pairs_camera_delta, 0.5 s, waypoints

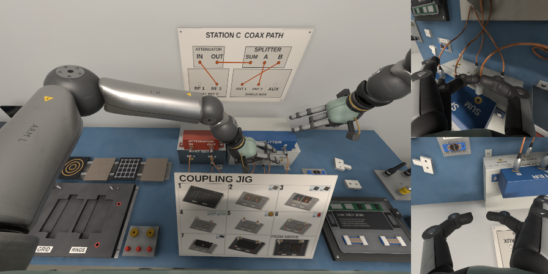R 407 -42 581, 1 33 95, -100 -2 1, 22, tips 0 -20 129, 23 99 133, 0 19 131, -23 103 129. L 184 90 623, 56 50 66, -83 33 46, 0, tips 0 10 129, 23 -79 145, 0 -6 131, -23 -77 145. Base. Head 0 49. Camera 648, 0 -66 -75

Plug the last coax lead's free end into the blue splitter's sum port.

R: position x=+0 y=+0 z=+0 grip=-1 thumb thumb_x=+0 thumb_y=+0 thumb_z=+0 index index_x=+0 index_y=+4 index_z=-3 middle middle_x=+0 middle_y=+1 middle_z=+0 ring ring_x=+0 ring_y=+0 ring_z=+0 | L: position x=+0 y=-15 z=+13 rotation rx=-2.1 ry=+0.6 rz=+0.8 thumb thumb_x=+0 thumb_y=-11 thumb_z=-7 index index_x=+0 index_y=+2 index_z=+0 middle middle_x=+0 middle_y=+19 middle_z=-13 ring ring_x=+0 ring_y=+0 ring_z=+0 | base forward=+0 left=+0 turn_left=+0.0
